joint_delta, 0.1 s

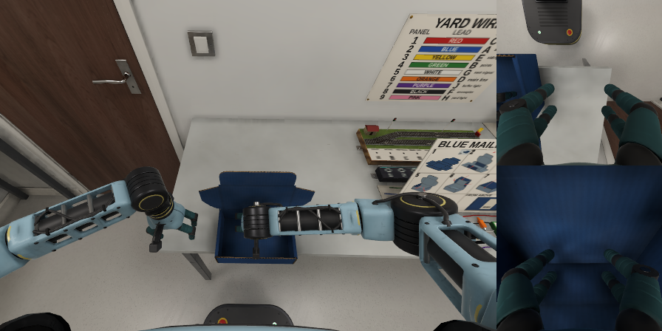R joints 52 20 -100 98 28 -75 3, 397 -17 832, 37 0 -93, 0 100 0, 69, tips 19 -43 131, 19 43 131, -19 43 131, -19 -43 131. L joints 28 57 -57 125 52 -89 -31, 341 203 914, 0 0 -100, 0 100 0, 70, tips 19 43 131, 19 -43 131, -19 -43 131, -19 43 131. Torso joints 813. Base. Head 1 53. Camera 126 3 1504, 60 1 -80, 2 -100 0

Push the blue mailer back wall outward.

R511490515451520528465501t500500500i500500500m500500500r500500500 L500500500500500501500501t500500500i500499500m500499500r500500500 B500500500
